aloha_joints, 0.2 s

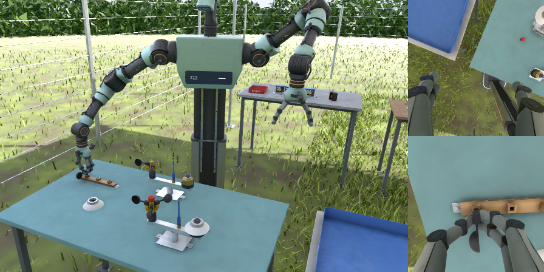R joints -32 56 61 77 -46 -103, 174 -655 55, 0 -1 -100, 34 94 0, 6, tips 0 -12 145, 12 13 147, -12 8 147. L joints -21 136 122 121 -49 119, 411 361 452, 0 0 -100, 0 -100 0, 126, tips 0 75 145, 12 -74 147, -12 -74 147. Torso joints 929. Base. Camera 1724 59 885, -93 -4 -36, -5 100 2
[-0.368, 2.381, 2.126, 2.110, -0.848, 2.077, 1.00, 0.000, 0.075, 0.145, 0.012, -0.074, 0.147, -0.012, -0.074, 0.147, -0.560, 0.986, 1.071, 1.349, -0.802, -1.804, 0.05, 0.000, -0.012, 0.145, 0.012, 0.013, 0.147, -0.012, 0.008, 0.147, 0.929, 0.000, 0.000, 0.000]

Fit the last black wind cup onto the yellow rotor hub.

[-0.369, 2.380, 2.125, 2.109, -0.849, 2.076, 1.00, 0.000, 0.075, 0.145, 0.012, -0.074, 0.147, -0.012, -0.074, 0.147, -0.675, 1.066, 1.209, 1.409, -0.800, -1.643, 0.00, 0.000, 0.005, 0.138, 0.012, 0.000, 0.141, -0.012, -0.004, 0.141, 0.929, 0.000, 0.000, 0.000]
